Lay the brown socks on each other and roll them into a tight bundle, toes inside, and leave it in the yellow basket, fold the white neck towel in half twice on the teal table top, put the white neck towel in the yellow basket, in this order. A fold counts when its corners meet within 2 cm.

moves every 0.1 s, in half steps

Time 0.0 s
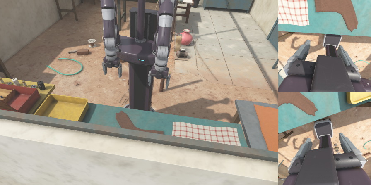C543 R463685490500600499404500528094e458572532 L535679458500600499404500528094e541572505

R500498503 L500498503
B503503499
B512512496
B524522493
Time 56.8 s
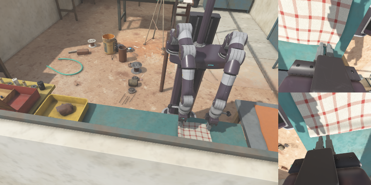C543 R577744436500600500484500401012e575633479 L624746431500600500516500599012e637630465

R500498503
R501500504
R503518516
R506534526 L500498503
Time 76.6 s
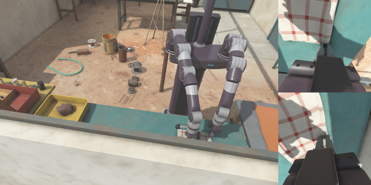C543 R586752395498596471485471406012e580665473 L629752421500600500516500599012e641639460

L508496528
L505508522
L503518510
L501514504
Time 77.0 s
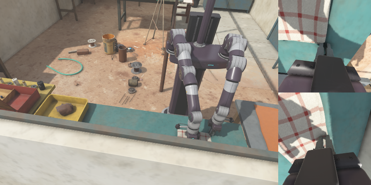C543 R586752395498596471485471406012e580665473 L629754425500600499516501599011e641638461

hold
hold
R494502502
R490500501
R490500501
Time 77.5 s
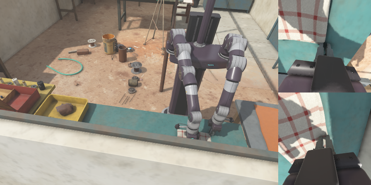C543 R585752395498596471485471406012e579665473 L629754425500600499516501599012e641638461

R490502501
R489500499
R489500499
R493502501
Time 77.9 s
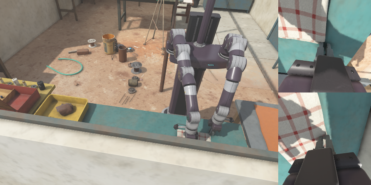C543 R583752395499596471485471406012e578667473 L629754425500600499516501599012e641638461

hold
hold
R497488503
R495472504
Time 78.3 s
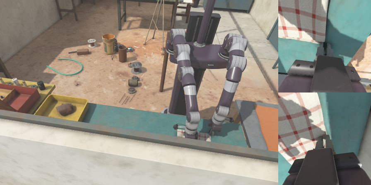C543 R582752395499596471485471406012e578665473 L629754425500600499516501599012e641638461

R486454517504500502500
R479448531508500501500
R484462527
hold
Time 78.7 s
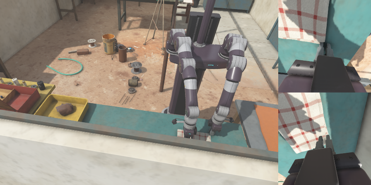C543 R579743399498596474485474405012e577650472 L629754425500600499516501599012e641638461

hold
hold
hold
hold
R501500502
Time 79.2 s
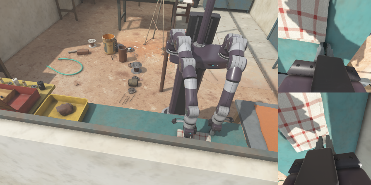C543 R579743399498597474485474405012e577649472 L629754425500600499516501599012e641638461

hold
hold
hold
R513516491496500501500
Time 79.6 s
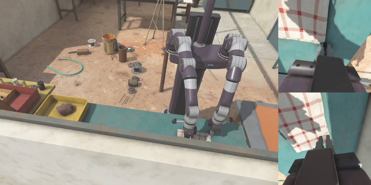C543 R579743398498597474485474405012e577650472 L629754425500600499516501599012e641638461

R525536484493500501500
R518540487494500500500
R505532493
R500522497
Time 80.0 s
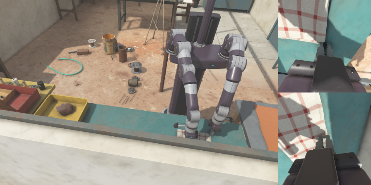C543 R583751396498596471485472405012e578661473 L629754425500600499516501599012e641638461

R498514501
R494506500
R489502499
R486502499
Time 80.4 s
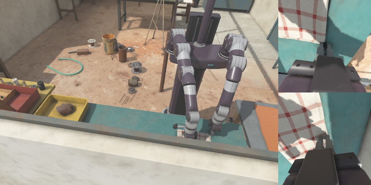C543 R581752395498596471485471405012e578665473 L629754425500600499516501599012e641638461

R486502499
R490502501
R494500502
R497488503
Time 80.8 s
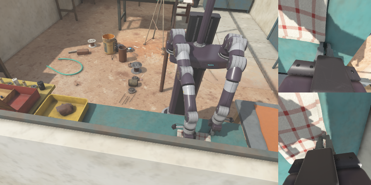C543 R580752395498596471485471405012e577665473 L629754425500600499516501599012e641638461

R497474505
R495454522506500500500
R494446539510500499500
R496460532508500501500
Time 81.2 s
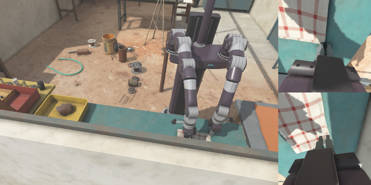C543 R579743400498597474485474405012e576651472 L629754425500600499516501599012e641638461

hold
hold
R501500502502500499500
hold
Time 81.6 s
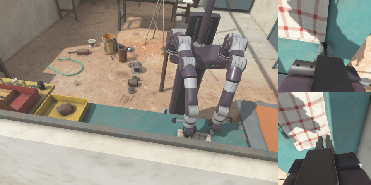C543 R579743400498597476485476404012e576648472 L629754425500600499516501599011e641638461

hold
R501494528507500499508 L500494503
R503490556513498500517 L500480503502500499512
R502488567516498500500e500462513 L498466501e500490500
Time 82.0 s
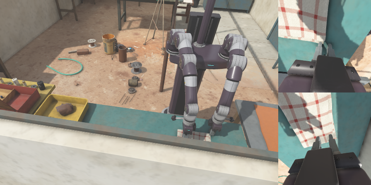C543 R579742407499598481485481403029e576643472 L629752425500600500516500599024e641636461

R497490571517498499508 L497460500500498500515
R492496570517498499500 L489460496
R487500569517498499509 L482466491500496500512
R482504565518498500500 L476474487
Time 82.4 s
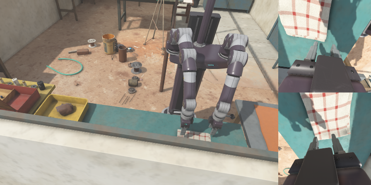C543 R577742421500600493487493401046e575636475 L627744423500600500513500599047e640631462

R480506559517498499500 L473482486
R487504540512500498500 L482490491500498500500
hold
R501498504501500502500
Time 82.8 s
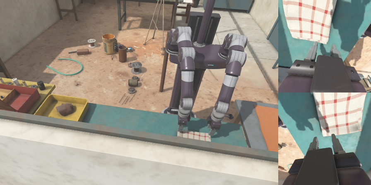C543 R575742428501600500487500401046e573634476 L623743421500600500512500599047e638631463

hold
hold
R496494461489504499488
R492490423476506499474
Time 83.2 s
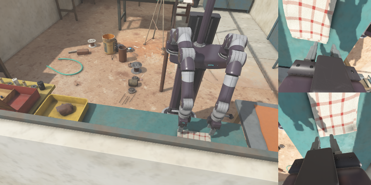C543 R574742422500600494485494401022e573635475 L624743421500600500513500599047e638631463

R491494406470504502500
R491500403469502503492
R489512410469500503500
R487522419470500505500 L500498503
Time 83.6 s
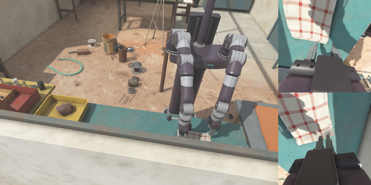C543 R572744402498597474485474405012e573644473 L624743421500600500513500599047e638631463

R489530444474500504500
R493536467480500504500
R496536483
R499532490
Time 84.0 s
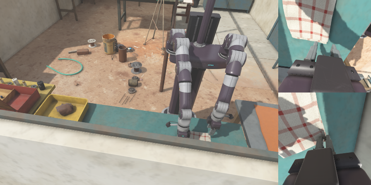C543 R571751395496593464485464408012e572656473 L623743421500600500513500599047e638631463

R499516496497500500500
R500502500
R501488504
R501468510500500500508
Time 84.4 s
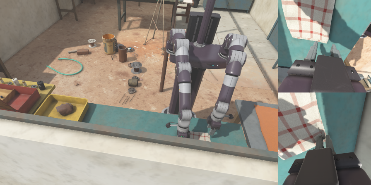C543 R571750395497593463485463408012e572658473 L623743421500600500513500599047e638631463

R503452529509500498500
R508446556519500497520
R513458586529500497500
R514474606536500496506
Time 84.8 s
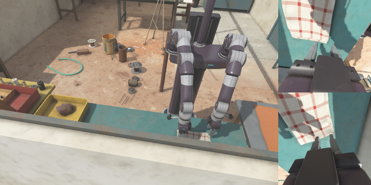C543 R573741408498597477484477404039e573642474 L623743421500600500513500599047e638631463

R511492596534498497500
R508504577527496498506
R507510567524494498500
R507508560523494499500
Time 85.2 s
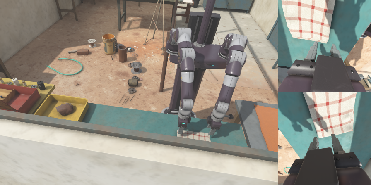C543 R574742424500600496487496401046e573635475 L623743421500600500513500599047e638631463

R502506540
R501500517506498500500
hold
hold
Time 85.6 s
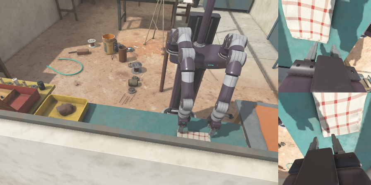C543 R575743427500600500489500401046e574635475 L623743421500600500513500599047e638631463

R513514500 L485514505
R526530499 L471530506500498500500
R526540499500498500500 L473540505500496500500
R517540499 L480544504500496500500
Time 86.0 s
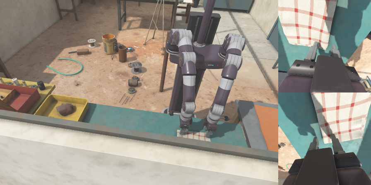C543 R579750426500600500490500401046e576641474 L619749422500600500511500599047e635637463

R508536501 L490538503
R504526502 L497528503
R501514504 L500514503
R500506503500498500493 L501506504500500500493
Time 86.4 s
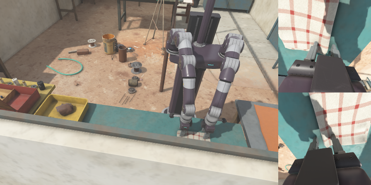C543 R580754426500600499490499401046e577646474 L617754422500600499510501599047e634643463

R499506498 L502508499
R500506497502500499486 L500506497501500502489
R500506497 L502506496
R500506497503500500493 L502506496503500500490
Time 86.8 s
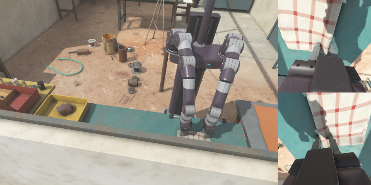C543 R579754424500600499490499401025e576647474 L617754421500600499510501599023e635644463

R499506496 L500506494503500500490
R499506496502500499490 L502506496502500499494
R498506494500500500490 L500506494
R499506496500500500495 L500506494501500502494
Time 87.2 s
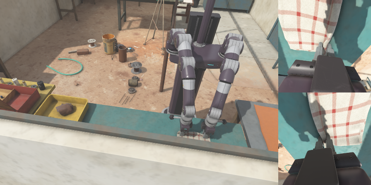C543 R579754423500600499490499400012e576649474 L617754419501600499510500599015e635645463

R499506496 L500506494
R498506494503500500494 L500506494500500500493
R498506494501500502494 L500506494500500500493
R497506497500500500500 L502506496500500500494
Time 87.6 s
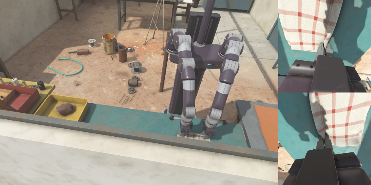C543 R579754422500600500490500400008e576651473 L617754418500600499510501600008e635646462

R499506498 L502506499501500502494
hold
hold
R499486498 L502486499
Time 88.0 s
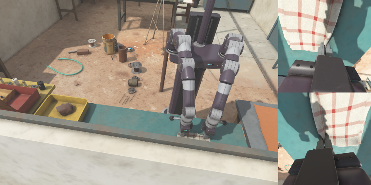C543 R579754421501600500490500400008e576651473 L617754417500600500510500600007e635647462

R498462494 L500462494
R496432483 L497434484
R493412477500502500500 L495414475500502500500
R492404478 L492406475
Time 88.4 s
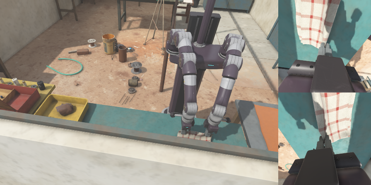C543 R578739417501600500489500401007e575641473 L616739413499600500511500599004e636637462

R487404482501504502500 L490406479502502499500
R485404489 L487404485502504499490
R485404495 L486406493
R481404506500502500500 L483406501500502500500
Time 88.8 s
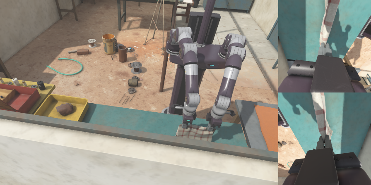C543 R575719414500600500488500401007e574627474 L613719410500600500513500599004e635625463

R479404515500504500500e486416512 L481406511500502500500e497468508
R476408528e493452504 L480408523502504499500e491434521
R476418536503502500500e493484519 L479416528e490428519
R484448527500502500500 L487448522
